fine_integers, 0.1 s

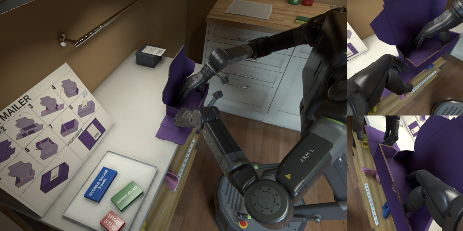R 480 -32 836, 7 -6 -100, 77 63 1, 93, tips 16 -6 124, 20 102 125, 4 101 125, -13 103 122, -28 101 104. L 435 133 855, -11 -40 -91, -96 29 -1, 49, tips 15 -15 124, 21 -79 126, 4 -78 125, -12 -79 121, -28 -80 110. Base. Camera 290 770 1539, 23 -67 -70, -94 -35 2
48049,-3195,83577,13104,27620,-360,9317,1558,-643,12357,2047,10207,12515,405,10141,12519,-1271,10292,12181,-2829,10128,10381,43458,13265,85530,16567,-22337,3644,4863,1515,-1493,12425,2119,-7865,12558,369,-7847,12523,-1240,-7907,12131,-2798,-8028,10953,0,0,0

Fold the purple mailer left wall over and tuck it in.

47861,-3386,82758,13134,27661,-456,9116,1827,-460,12315,2044,10195,12519,332,10030,12607,-1268,10240,12188,-2823,10142,10373,43880,15327,85816,14197,-24528,3183,4853,1502,-1454,12427,2113,-7789,12479,362,-7880,12535,-1237,-7969,12085,-2794,-8045,10951,2,-9,0
